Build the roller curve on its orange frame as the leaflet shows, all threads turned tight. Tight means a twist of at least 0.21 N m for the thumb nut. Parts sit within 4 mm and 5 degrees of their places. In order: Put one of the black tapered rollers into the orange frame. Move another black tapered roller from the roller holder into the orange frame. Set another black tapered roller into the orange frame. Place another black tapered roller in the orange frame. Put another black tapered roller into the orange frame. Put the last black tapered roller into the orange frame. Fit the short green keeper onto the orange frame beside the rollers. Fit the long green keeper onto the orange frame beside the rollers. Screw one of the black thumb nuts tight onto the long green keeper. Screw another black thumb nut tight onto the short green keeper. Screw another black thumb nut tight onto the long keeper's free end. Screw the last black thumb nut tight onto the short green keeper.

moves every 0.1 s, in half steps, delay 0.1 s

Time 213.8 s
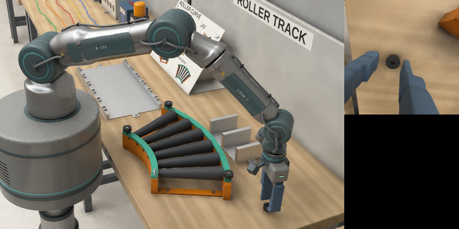C532 R579741522500600500478500597043e504622545

hold
R499508498
R499520498
R498526497
R497520495500500500460
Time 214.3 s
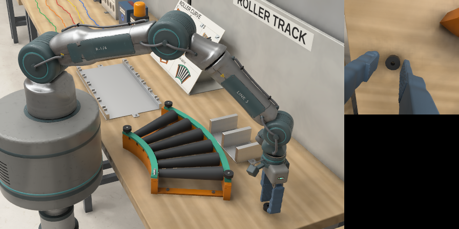C532 R579743522500600500478500597043e505624545

R498508497500500500460
R497496499500500500460
R497470499
R497442499
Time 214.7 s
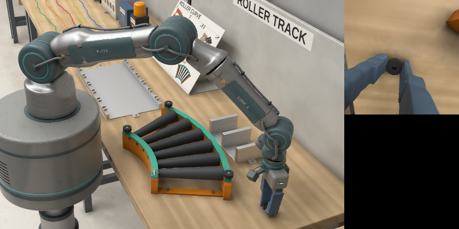C532 R579746521500600500478500597027e506626545

R496412500
R491400501500494500500
R471408502501480502500
R446428504502462503500
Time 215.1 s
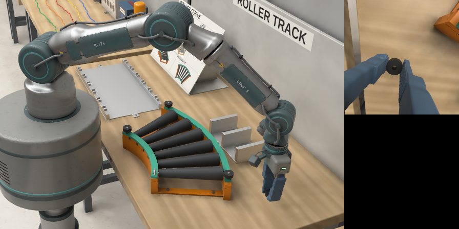C532 R578731521501600500476500597026e502615546

R414454507502440503500
R390474510502422503500
R375488515502412503500
R370492518502410503500
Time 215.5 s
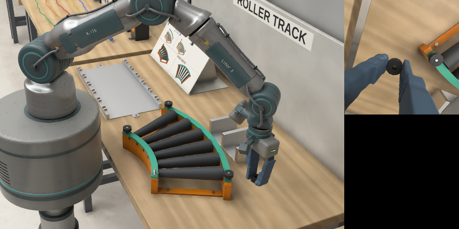C532 R563721522499600501440499580026e492598547

R369494516504408502500
R369494516504408502500
R370492518503408501500
R371492520500408500500
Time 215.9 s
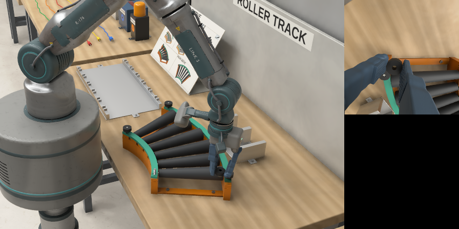C532 R536720526498600501403498526026e480584548

R372492522500408500500
R373494523500410500500
R381498521501418497500
R394502519499428498500
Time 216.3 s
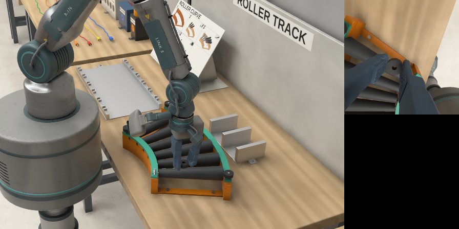C532 R510719530499600500408499461026e467573550

R424508515500448500500
R455512512498468501500
R480510506500486500500
hold
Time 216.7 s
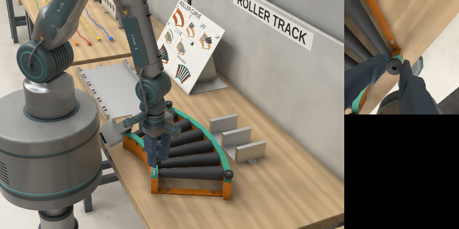C532 R494721533500600500430500429026e461569550

R496498500500500500500
R497496499
hold
hold
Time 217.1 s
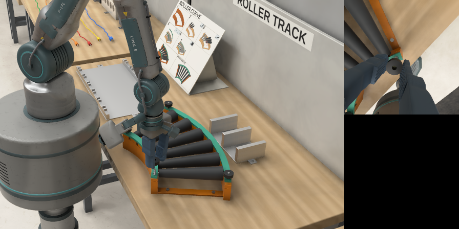C532 R493721534500600500432500427026e461569550

hold
R496508500
R497518502
R498520501
R498514501
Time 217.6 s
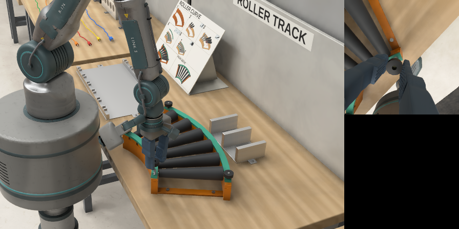C532 R493723534500600500432500427026e463571549

R497510499
R496508500
hold
R498500501
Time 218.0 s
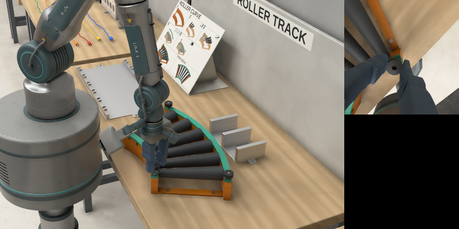C532 R493726534500600500432500427026e465572548

hold
hold
R497504499
R496508500
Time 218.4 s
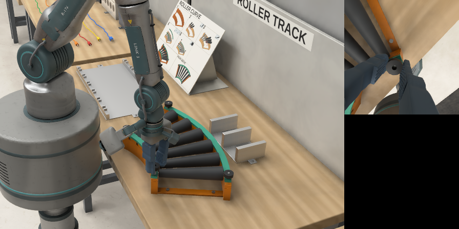C532 R493727534500600500432500427026e466573548

R497510499
R497508499
R497506499
R496502500500506500500
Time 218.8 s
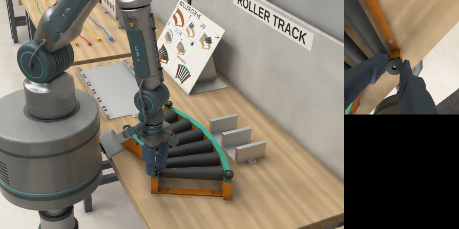C532 R493729534500600500432500427026e467574547

R493502504500534500500
R493502507500568500500
R492502510500596500500
R494502513500610500500
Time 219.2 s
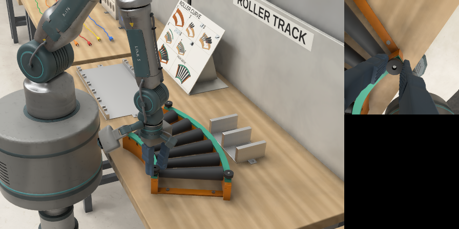C532 R493729534500600500416500446026e467574547

R495502515500616500500
R498502515502618499500
R501502513502618499500
R504502514502618499500
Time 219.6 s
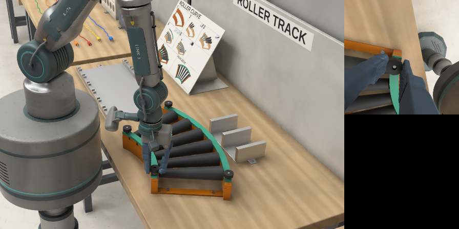C532 R492729537500600499403500524026e468574549

R506502510502618499500
R508502509502618499500
R510502505500618500500
R511502503500618500500
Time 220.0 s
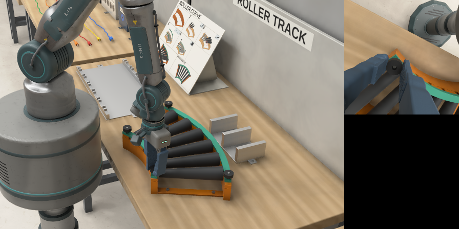C532 R494729539500600500453500589026e469574550

R512502500499618498500
R512502497499616498500
R510500494499616498500
R509500492499618498500
